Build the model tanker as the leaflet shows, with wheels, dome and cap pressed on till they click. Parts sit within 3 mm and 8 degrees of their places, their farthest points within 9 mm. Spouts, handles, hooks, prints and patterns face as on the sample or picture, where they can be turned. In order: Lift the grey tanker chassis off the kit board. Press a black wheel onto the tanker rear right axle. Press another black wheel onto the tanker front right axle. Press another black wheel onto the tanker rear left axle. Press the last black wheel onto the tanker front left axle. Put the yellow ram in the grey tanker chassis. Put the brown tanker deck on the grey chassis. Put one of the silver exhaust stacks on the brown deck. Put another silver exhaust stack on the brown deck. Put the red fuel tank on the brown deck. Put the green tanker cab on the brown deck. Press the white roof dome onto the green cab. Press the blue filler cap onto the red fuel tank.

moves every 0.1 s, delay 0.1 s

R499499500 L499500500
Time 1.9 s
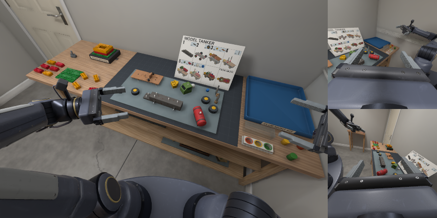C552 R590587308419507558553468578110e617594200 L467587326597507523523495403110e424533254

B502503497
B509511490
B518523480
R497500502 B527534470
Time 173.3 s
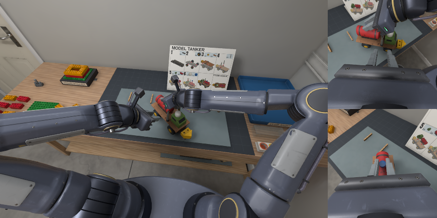C552 R498633369455565562580499560019e591567302 L489621334552571548568500427027e397549269

hold
hold
hold
R500499499500500500515
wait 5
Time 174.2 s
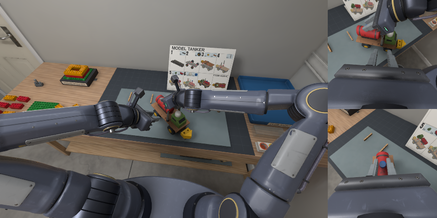C552 R498633369455565561580499560031e591567302 L489621334552571548568500427027e397549269

hold
hold
R501496500 L500500499500500500540
R502490502 L500500499500500500540
R508480508500502500500 L500499499500500500540
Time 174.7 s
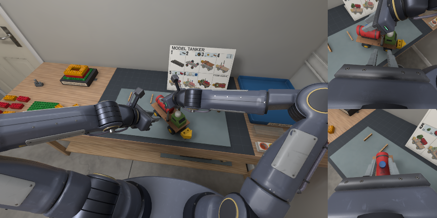C552 R498632369455565561580499560034e591567301 L489622334552571548568500427027e397549269

R517473516499504500500 L500499498500500500540
R528475527499505499500 L501499498500500500540
R536483536499506499500e511508498 L501500499500500500540
R541491543499507499500e512517505 L500500500500500500540
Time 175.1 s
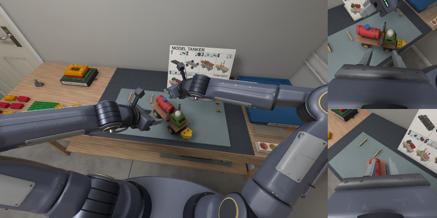C552 R507623378459566563583499556034e592563297 L489621333552571548568500427064e397549269

R543497545498507500540 L500499499500500500539
R542499545498507500540 L500499499
R539499541499506499540
R530499531500505499540
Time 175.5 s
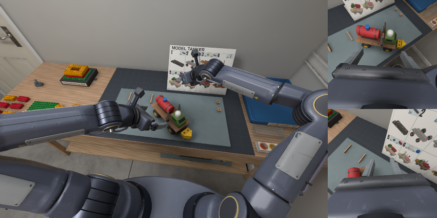C552 R524621396465568565588500547051e596571300 L489621334552571548568500427110e396549269

R520499520500503499540
R509498509500502500537
hold
R500499499
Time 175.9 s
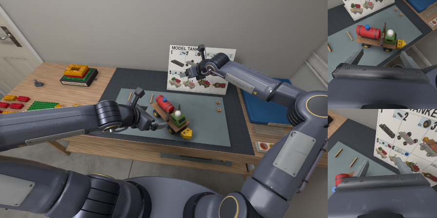C552 R531621404468568565590500544087e597575303 L489621333552571548568500427110e396549269

hold
hold
hold
hold
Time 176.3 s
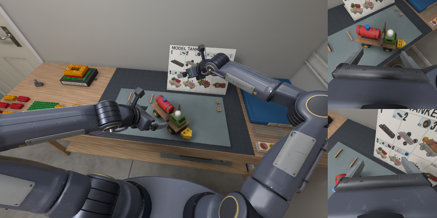C552 R531621404468568566590500544110e597575303 L489621334552571548568500427110e396549269

hold
hold
hold
hold
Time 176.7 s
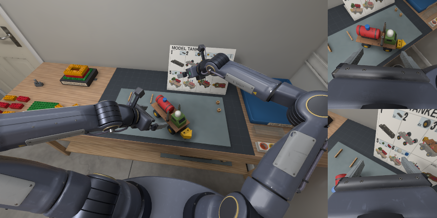C552 R531621404468568566590500543110e597575303 L489621334552571548568500427110e396549269

hold
hold
hold
hold
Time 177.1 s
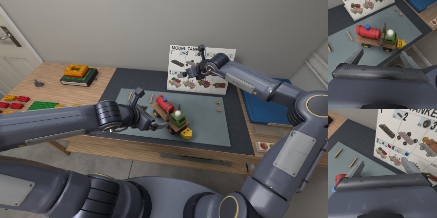C552 R531621404468568566590500543110e597575303 L489621334552571548568500427110e396549269

done
